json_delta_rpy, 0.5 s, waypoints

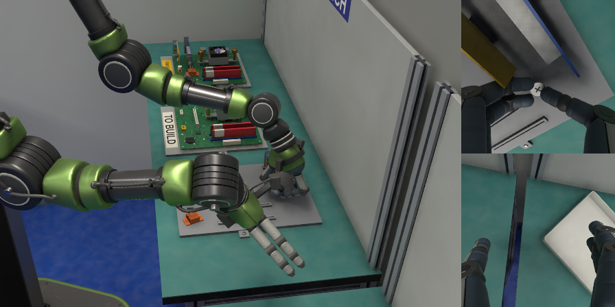R 697 -105 166, 60 13 -79, 52 -81 26, 126, tips 0 -75 146, 12 74 147, -12 74 147. L 653 218 17, 0 0 -100, 94 -34 0, 7, tips 0 11 129, 12 -13 130, -12 -12 130. Base. Camera 806 -868 920, -21 79 -58, 96 27 2

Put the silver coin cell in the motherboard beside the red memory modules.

{"right": {"position": {"x": -0.2, "y": -0.2, "z": 0.0}, "rotation": {"roll": -0.1, "pitch": 0.0, "yaw": 0.0}}, "left": {"position": {"x": -64.3, "y": 35.3, "z": 54.2}, "rotation": {"roll": 0.0, "pitch": -0.1, "yaw": -4.5}, "grip": 0.00, "thumb": {"thumb_x": 0.0, "thumb_y": -2.0, "thumb_z": -2.0}, "index": {"index_x": 0.0, "index_y": 2.0, "index_z": -1.6}, "middle": {"middle_x": 0.0, "middle_y": 1.6, "middle_z": -0.3}}, "base": {"forward": -0.2, "left": -0.1, "turn_left": 0.0}}
